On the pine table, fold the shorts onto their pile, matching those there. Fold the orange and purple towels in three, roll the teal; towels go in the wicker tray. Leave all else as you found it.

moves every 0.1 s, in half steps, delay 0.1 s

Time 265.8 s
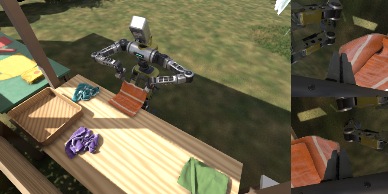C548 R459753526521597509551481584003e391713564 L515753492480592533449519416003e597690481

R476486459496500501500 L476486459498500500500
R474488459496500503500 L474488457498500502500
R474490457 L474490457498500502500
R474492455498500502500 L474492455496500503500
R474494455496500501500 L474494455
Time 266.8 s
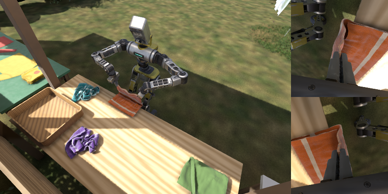C548 R445749503520598507551484584003e393709557 L501749470478592531449516416003e582686471

R477524463507500495500 L478524461507500495500
R477528463507500495500 L477526463508500497500
R479528465507500495500 L479526465506500497500
R479528467508500497500 L479528467507500495500
R481528468508500497500 L481528468507500495500
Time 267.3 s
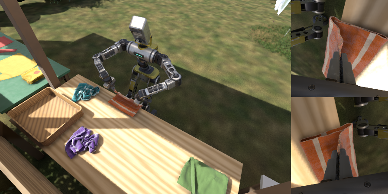C548 R439756492525596515550474583003e399711550 L495755458482591538449525417003e567690466

R482530470507500495500 L482530472507500495500
R482532472507502495500 L482532472507498495500
R484534472507502495500 L484536472507500495500e447518493
R484538472507500495500 L484538472507500495500
R484540474508500497500 L484540474507500495500
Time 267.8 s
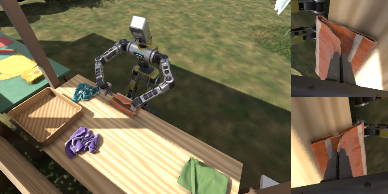C548 R434764485529593522549466580003e406713543 L490764450487588545451533420003e553695464

R487540478508500497500 L487540478507500495500
R487536482506500497500 L489536481505500495500
R490530485504500497500 L492530485506500497500
R492522489504500497500 L493522491504500497500
hold
